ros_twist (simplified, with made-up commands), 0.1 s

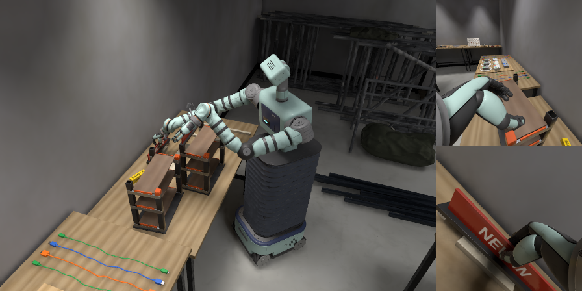R 661 -442 74, 0 0 -100, 70 -71 0, 1, tips 13 31 104, 17 45 105, 4 46 105. L 662 -30 409, 56 -44 -70, -63 -78 -1, 43, tips 13 -11 104, 17 -67 105, 4 -68 105. Base. Camera 1064 1279 1336, -36 -73 -59, -90 43 1

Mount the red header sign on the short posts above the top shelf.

right_twist: {linear: {x: 0.000, y: 0.000, z: 0.175}, angular: {x: 0.00, y: 0.00, z: 0.00}}
right_gripper: {position: 0.000}
right_thumb: {thumb_x: 0.000, thumb_y: 0.000, thumb_z: 0.000}
right_index: {index_x: 0.000, index_y: 0.000, index_z: 0.000}
right_middle: {middle_x: 0.000, middle_y: 0.000, middle_z: 0.000}
left_twist: {linear: {x: 0.000, y: 0.000, z: 0.000}, angular: {x: 0.00, y: 0.00, z: 0.00}}
left_gripper: {position: 0.043}
left_thumb: {thumb_x: 0.000, thumb_y: 0.000, thumb_z: 0.000}
left_index: {index_x: 0.000, index_y: 0.000, index_z: 0.000}
left_middle: {middle_x: 0.000, middle_y: 0.000, middle_z: 0.000}
cmd_vel: {linear: {x: 0.000, y: 0.000}, angular: {z: 0.00}}
